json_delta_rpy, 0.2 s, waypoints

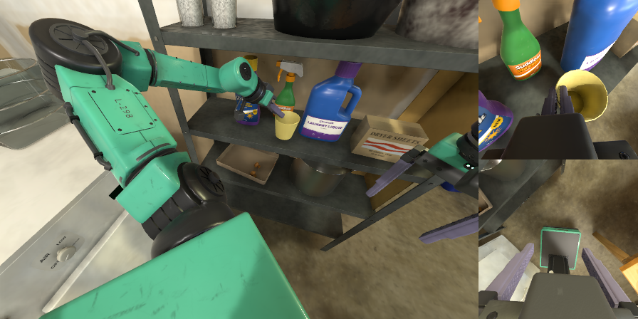R 388 47 443, 0 0 -100, 0 -100 0, 80. L 447 447 393, 73 -3 -68, 12 -98 18, 4. Camera 89 72 708, 31 59 -75, 89 -46 0

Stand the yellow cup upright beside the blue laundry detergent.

{"right": {"position": {"x": -0.1, "y": -0.2, "z": 0.1}, "rotation": {"roll": 0.1, "pitch": 0.0, "yaw": 0.0}}, "left": {"position": {"x": 4.8, "y": 22.4, "z": -14.5}, "rotation": {"roll": 0.8, "pitch": 1.1, "yaw": 3.4}, "grip": 0.00}}
